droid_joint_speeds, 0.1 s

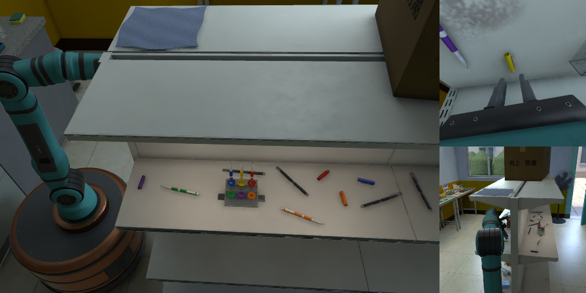R joints -4 -1 102 -29 85 101, 634 -63 45, -3 -48 -88, 100 -5 0, 28. Base. Camera 675 -965 923, 6 67 -74, 99 -13 -4

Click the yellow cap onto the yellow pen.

[-0.01, 0.01, 0.06, 0.00, -0.06, 0.04, 0.74, 0.000, 0.000, 0.00]
